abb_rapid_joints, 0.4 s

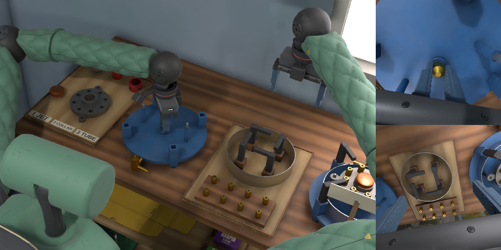R joints 131 52 -101 101 -61 106 -129, 678 -298 257, 0 0 -100, 0 -100 0, 110. L joints 105 36 -84 120 108 -96 -140, 592 40 57, 0 0 -100, 71 70 0, 19. Torso joints 329. Camera -453 -546 1188, 65 32 -69, 47 -88 4
T_ROB_R: MoveAbsJ [131.5,51.9,-100.8,101.4,-60.7,106.3,-128.7], vmax, fine, tool0;
T_ROB_R: g_MoveTo 110.0;
T_ROB_L: MoveAbsJ [105.2,36.3,-84.0,120.3,107.8,-96.3,-139.8], vmax, fine, tool0;
T_ROB_L: g_MoveTo 19.4;
Set_torso [328.6];

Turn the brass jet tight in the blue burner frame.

T_ROB_L: MoveAbsJ [105.2,36.2,-84.1,120.2,107.8,-96.3,-139.8], vmax, fine, tool0;
T_ROB_L: g_MoveTo 29.4;
